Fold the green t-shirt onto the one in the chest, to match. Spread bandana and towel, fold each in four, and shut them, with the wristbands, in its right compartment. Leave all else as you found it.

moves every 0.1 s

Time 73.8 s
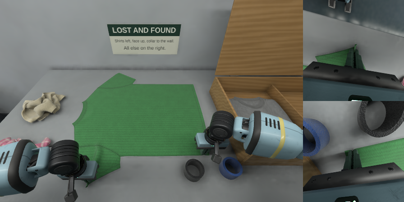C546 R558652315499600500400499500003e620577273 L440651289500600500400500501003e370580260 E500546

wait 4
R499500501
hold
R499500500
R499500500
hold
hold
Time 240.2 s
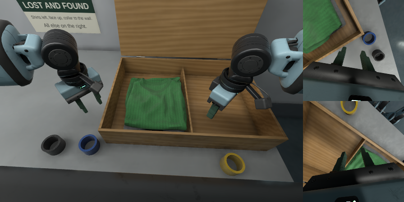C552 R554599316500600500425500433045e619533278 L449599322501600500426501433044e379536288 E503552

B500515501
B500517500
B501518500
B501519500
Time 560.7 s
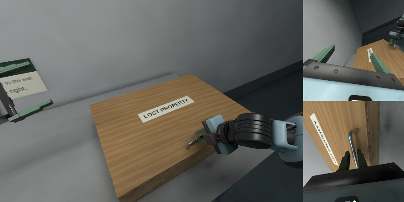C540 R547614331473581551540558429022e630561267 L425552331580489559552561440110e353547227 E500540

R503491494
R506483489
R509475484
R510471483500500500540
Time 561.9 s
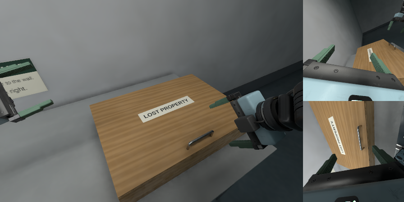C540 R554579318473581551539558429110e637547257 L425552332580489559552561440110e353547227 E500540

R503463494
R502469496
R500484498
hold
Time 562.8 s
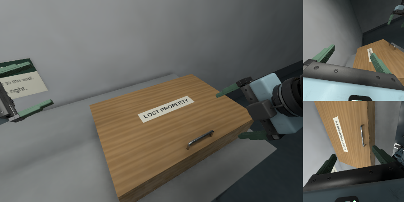C540 R554569316473582551540558429110e636542258 L425552332580489559552561440110e353547228 E500540

R500500500500500500500
hold
hold
hold
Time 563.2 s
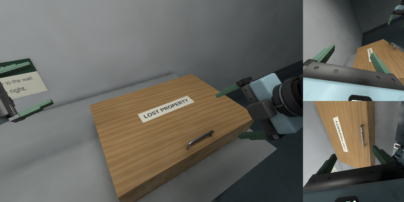C540 R554569316473582551540558429110e636542258 L425552332580489559552561440110e353547228 E500540

hold
hold
hold
hold
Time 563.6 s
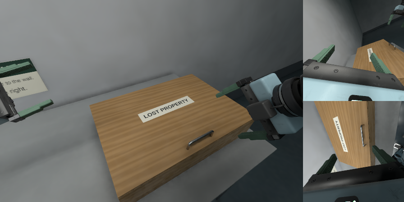C540 R554569316473582551540558429110e636542257 L425552332580489559552561440110e353547227 E500540

done
